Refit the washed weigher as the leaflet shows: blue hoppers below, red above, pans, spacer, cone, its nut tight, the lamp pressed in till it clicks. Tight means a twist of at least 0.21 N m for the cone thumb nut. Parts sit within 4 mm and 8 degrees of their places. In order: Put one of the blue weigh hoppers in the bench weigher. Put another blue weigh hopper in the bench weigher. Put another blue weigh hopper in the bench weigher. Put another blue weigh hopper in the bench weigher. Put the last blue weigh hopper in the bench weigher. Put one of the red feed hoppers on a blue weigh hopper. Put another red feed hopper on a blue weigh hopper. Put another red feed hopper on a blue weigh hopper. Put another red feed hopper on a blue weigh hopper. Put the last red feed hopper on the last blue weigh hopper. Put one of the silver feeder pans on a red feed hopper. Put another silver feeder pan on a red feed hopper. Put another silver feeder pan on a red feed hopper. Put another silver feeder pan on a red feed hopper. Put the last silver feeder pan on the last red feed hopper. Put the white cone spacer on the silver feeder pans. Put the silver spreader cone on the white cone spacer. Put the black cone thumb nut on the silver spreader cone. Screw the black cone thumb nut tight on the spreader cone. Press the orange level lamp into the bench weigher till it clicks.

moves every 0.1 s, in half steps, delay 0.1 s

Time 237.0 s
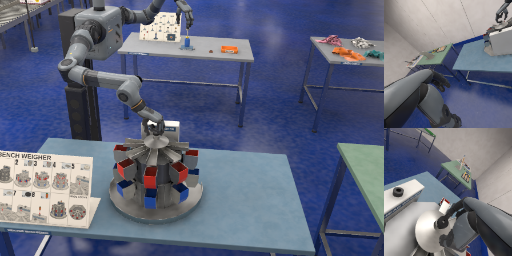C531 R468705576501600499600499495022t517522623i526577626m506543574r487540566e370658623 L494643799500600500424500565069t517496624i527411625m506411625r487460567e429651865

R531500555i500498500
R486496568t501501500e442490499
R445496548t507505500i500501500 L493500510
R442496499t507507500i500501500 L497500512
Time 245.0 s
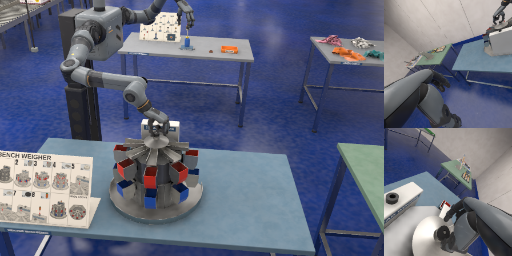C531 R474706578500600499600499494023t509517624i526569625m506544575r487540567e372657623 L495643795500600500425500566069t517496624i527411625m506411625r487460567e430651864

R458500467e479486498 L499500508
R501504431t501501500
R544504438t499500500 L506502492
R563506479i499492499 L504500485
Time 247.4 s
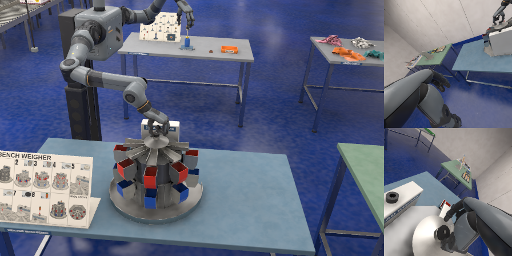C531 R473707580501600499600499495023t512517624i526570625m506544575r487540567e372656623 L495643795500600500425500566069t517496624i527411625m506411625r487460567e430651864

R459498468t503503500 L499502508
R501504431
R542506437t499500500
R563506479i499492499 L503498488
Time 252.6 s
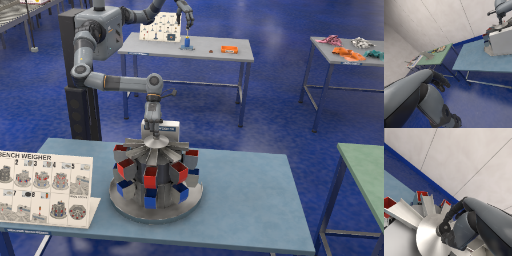C531 R470707579502600499489499401010t513528623i525564624m506545563r486543556e381665627 L494643797500600500424500566069t517496624i527411625m506411625r487460567e429651864

R502496501502528501500
hold
R503496499500502500500
hold
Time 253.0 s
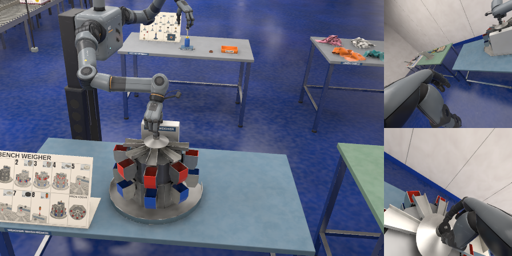C531 R469707579501600499472500404010t514528623i525564624m506545563r486543556e388667628 L495643797500600500425500566069t517496624i527411625m506411625r487460567e429651864

R500500500
hold
hold
Rt511527491
R500500500500500500500
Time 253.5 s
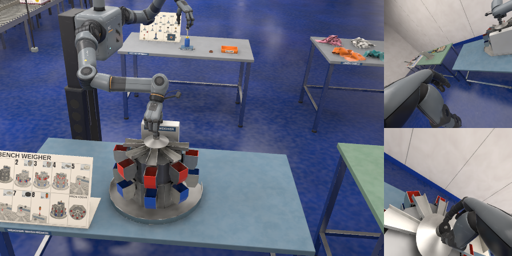C531 R469707579501600499472499404010t514528623i525564624m506545563r486543556e388667628 L494643797500600500424500566069t517496624i527411625m506411625r487460567e429651864

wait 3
Rt510526491i498478491
Rt505513497i499489497
Rt500499500i500500501
Ri500501500
Rt500498500i500501500
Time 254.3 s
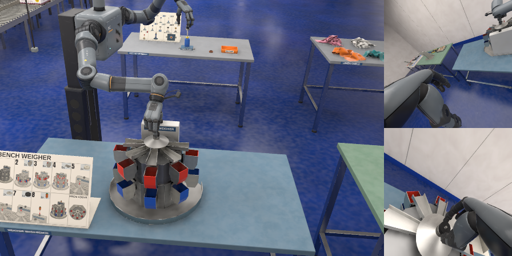C531 R469707579501600498472499404012t514526623i525565625m506545563r486543556e388667628 L494643797500600500424500566069t517496624i527411625m506411625r487460567e429651864

Rt501498500i500502499
Rt501497500i500503500
Rt502494500i501507500m500499505r500498504
Rt502495500i501505500m500498507r500499505
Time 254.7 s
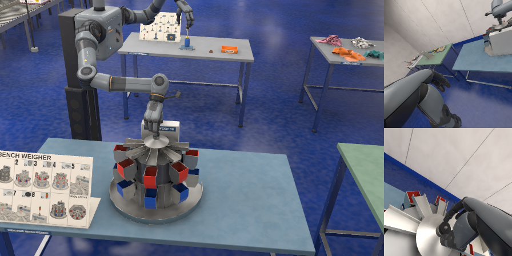C531 R470707579501600499472499404016t514523623i525568625m506545563r486543556e388667628 L494643797500600500424500566069t517496624i527411625m506411625r487460567e429651864

Rt502497500m500498508r500499505
Rt501500500i500501500m500500506r500499506
R501500498500476500500m500501505r500499505
R502498496502438501500r500499504
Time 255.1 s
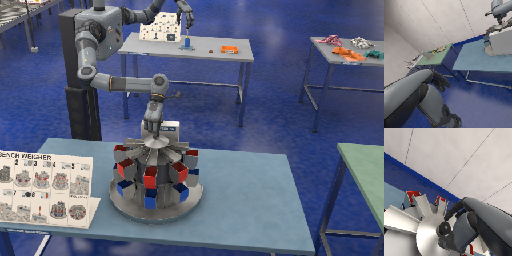C531 R470707579501600499474499403021t516520623i526572625m506543572r487541563e388667628 L495643797500600500424500566069t517496624i527411625m506411625r487460567e429651864

R498496495500412500500r500499502
R497498497500404500500
R499500497500402500500r500500501e426458484
R503500497501402498500
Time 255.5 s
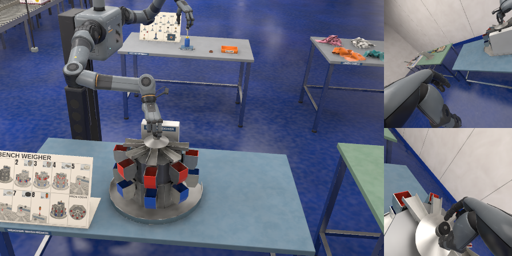C531 R470707578501600499536499407022t516520623i526572625m506544574r487540566e373663625 L494643797500600500425500566069t517496624i527411625m506411625r487460567e429651864

R503498497501402498500
R503498499500406500500
R503498499500410500500
R503498497501414498500
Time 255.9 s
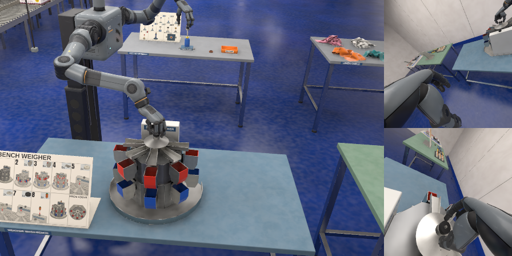C531 R470707578500600499588499453022t516520623i526572625m506544574r487540567e365654623 L494643797500600500425500566069t517496624i527411625m506411625r487460567e429651864

R503498499501426498500
R502498501501456498500e523498497
R502498501
hold
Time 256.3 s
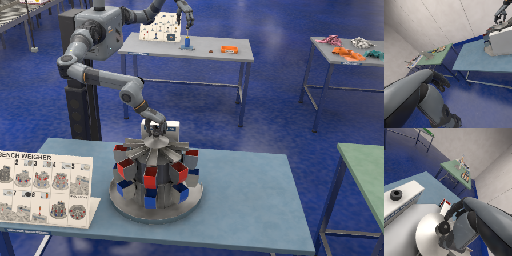C531 R471707578502600499600498494022t516520623i526572625m506544574r487540567e369653622 L495643797500600500424500566069t517496624i527411625m506411625r487460567e429651864

hold
Rt501504500i500497500
Rt500505500i499496500
hold
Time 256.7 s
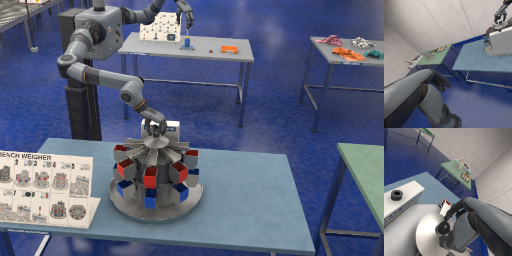C531 R471706578502600499600498494019t517521623i526571625m506544574r487540567e369652622 L494643797500600500424500566069t517496624i527411625m506411625r487460567e429651864

Rt500504500i500496500
Rt500504500i500496500
Rt500499500i500496500
Ri500498500
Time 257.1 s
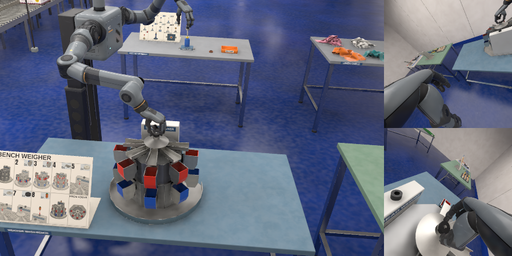C531 R471706578502600499600498494014t517525624i525567625m506544574r487540567e369652622 L494643797500600500424500566069t517496624i527411625m506411625r487460567e429651864

Rt501507498i500493498r500500499
Rt502518496i499484495m500500497r500500497
Rt503527492i498477491
Ri498477491m500500497r500500497
Rt503525492i498476490m500500497r500500497
